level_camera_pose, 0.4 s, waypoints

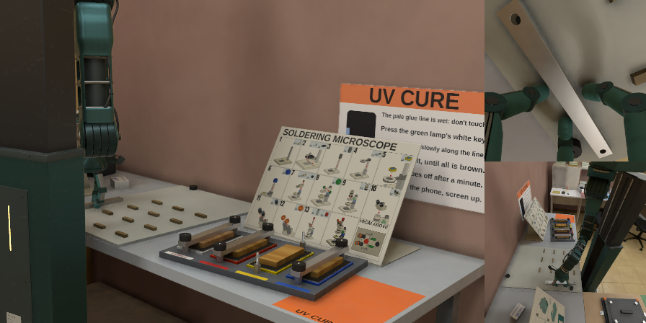R -436 443 1722, 0 100 0, -17 0 -99, 43, tips 0 -30 152, 26 15 153, -26 15 153. Base. Camera 467, 0 18 98, 100 -2 0
R391611680500600500483500401043t500500500i500500500m500500500 B500500500

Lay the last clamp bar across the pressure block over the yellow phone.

R391611680500600500483500402014t500517500i491495499m514492500
